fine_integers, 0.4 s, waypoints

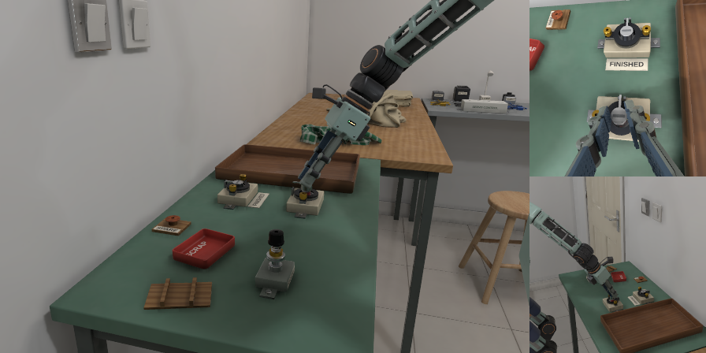R 494 -320 75, 45 24 -86, 47 -88 -1, 24. Camera 208 522 388, 40 -85 -34, -90 -43 1
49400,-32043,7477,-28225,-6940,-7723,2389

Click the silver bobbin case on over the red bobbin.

49457,-32103,6807,-28230,-6912,-7725,0
